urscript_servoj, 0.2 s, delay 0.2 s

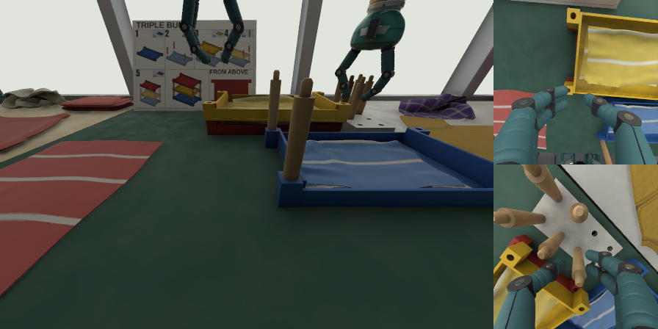R joints 102 60 -67 69 -90 92 -13, 625 -271 82, 0 0 -100, -70 -71 0, 29, tips 0 -24 146, 12 22 147, -12 22 147. L joints 121 43 -78 72 -79 94 -34, 582 64 159, 0 0 -100, 0 -100 0, 22, tips 0 20 145, 12 -19 146, -12 -19 146. Torso joints 398. Base. Head 0 32. Camera 187 0 146, 85 0 -53, 0 -100 0
servoj([1.7806, 1.0397, -1.1703, 1.2033, -1.5707, 1.6116, -0.2301]) # right
rq_move(197) # right
set_thumb([0.000, -0.024, 0.146]) # right
set_index([0.012, 0.022, 0.147]) # right
set_middle([-0.012, 0.022, 0.147]) # right
servoj([2.1096, 0.7463, -1.3536, 1.2594, -1.3844, 1.6383, -0.5924]) # left
rq_move(210) # left
set_thumb([0.000, 0.020, 0.145]) # left
set_index([0.012, -0.019, 0.146]) # left
set_middle([-0.012, -0.019, 0.146]) # left
set_torso([0.398])
set_base([0.000, 0.000, 0.0000])
set_head([0.0011, 0.5576])

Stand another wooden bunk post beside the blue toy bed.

rq_move(243) # right
set_thumb([0.000, -0.014, 0.146]) # right
set_index([0.012, 0.012, 0.147]) # right
set_middle([-0.012, 0.012, 0.147]) # right
rq_move(211) # left
set_thumb([0.000, 0.020, 0.146]) # left
set_index([0.012, -0.020, 0.146]) # left
set_middle([-0.012, -0.020, 0.146]) # left
